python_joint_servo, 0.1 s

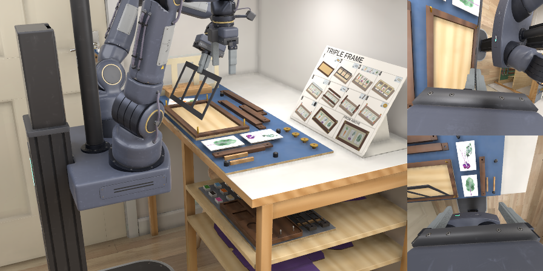R joints -30 13 5 96 -18 84 39, 369 -81 288, 0 0 -100, 0 -100 0, 110. L joints 11 31 13 81 -8 98 -77, 417 219 199, -48 -27 -84, -87 0 50, 2. Torso joints 474. Camera -257 -1450 653, 35 86 -37, 92 -38 -3
right.servo_j([-0.529, 0.232, 0.090, 1.668, -0.306, 1.457, 0.687])
right.gripper.move(0.110)
left.servo_j([0.191, 0.537, 0.230, 1.412, -0.133, 1.703, -1.351])
left.gripper.move(0.002)
torso.move(0.474)

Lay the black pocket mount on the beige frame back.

left.servo_j([0.200, 0.560, 0.230, 1.446, -0.139, 1.650, -1.367])
left.gripper.move(0.000)
